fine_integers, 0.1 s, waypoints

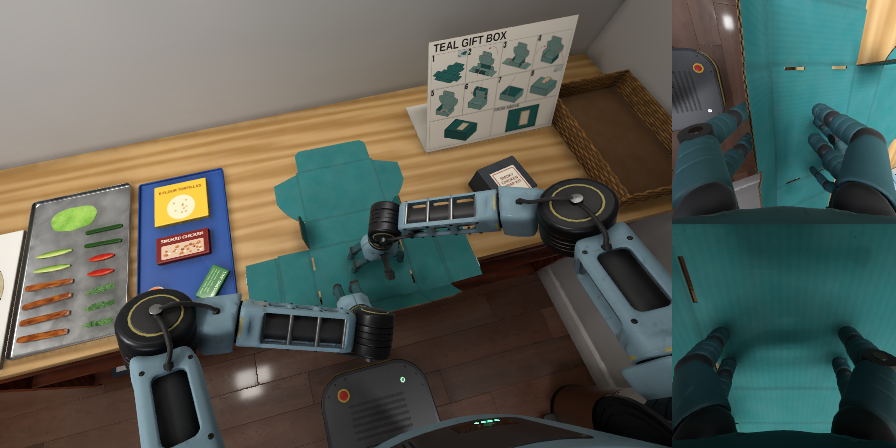R 461 -45 875, 0 0 -100, 1 100 0, 108, tips 19 -62 131, 19 62 131, -19 62 131, -19 -62 131. L 345 62 940, 38 8 -92, 93 -4 38, 58, tips 18 36 131, 19 -38 131, -19 -37 131, -19 35 131. Base. Camera 215 104 1681, 41 -8 -91, -23 -97 -2
46143,-4523,87480,131,31387,-24,10809,1851,-6216,13119,1857,6213,13075,-1857,6225,13101,-1857,-6221,13120,34533,6218,94006,20631,20218,4916,5757,1820,3556,13082,1857,-3821,13110,-1857,-3736,13124,-1857,3514,13102,0,0,0

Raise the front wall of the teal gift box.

46082,-4511,86869,71,31437,19,10538,1862,-6079,13110,1857,6177,13116,-1857,6180,13103,-1857,-6038,13194,37720,6250,94450,20634,20198,4923,4071,1820,3574,13083,1857,-2921,13010,-1857,-3247,13022,-1857,3519,13094,8,-31,0
